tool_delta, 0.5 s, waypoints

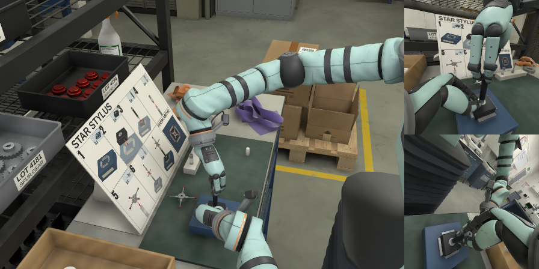R 20 662 683, 0 100 1, 33 1 -94, 4, tips 12 31 104, 20 47 105, 6 48 105. L 16 721 665, 20 67 72, 96 0 -28, 0, tips 15 -32 104, 14 -45 104, 5 -37 60. Base. Camera 1649, -1 59 81, 100 2 0

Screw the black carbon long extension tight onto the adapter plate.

R502500501499501627496t502510496i499496499m499494498 L498500502500500500500t498501500i500498501m500500500 B500500500
